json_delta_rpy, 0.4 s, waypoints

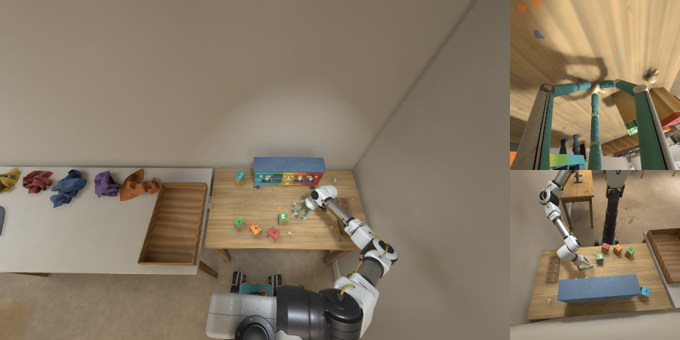R 532 -223 818, -7 43 -90, -62 69 38, 22, tips 0 -16 199, 16 9 199, -16 9 199. Base. Camera 44 -5 2039, 54 5 -84, 8 -100 -1

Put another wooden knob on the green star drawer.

{"arm": {"position": {"x": -1.0, "y": 1.1, "z": -1.9}, "rotation": {"roll": 0.2, "pitch": 0.2, "yaw": 0.0}, "grip": 0.00, "thumb": {"thumb_x": 0.0, "thumb_y": 8.3, "thumb_z": -2.6}, "index": {"index_x": -11.6, "index_y": -7.3, "index_z": -4.1}, "middle": {"middle_x": 12.0, "middle_y": -7.2, "middle_z": -4.1}}, "base": {"forward": -0.1, "left": 0.0, "turn_left": 0.0}}
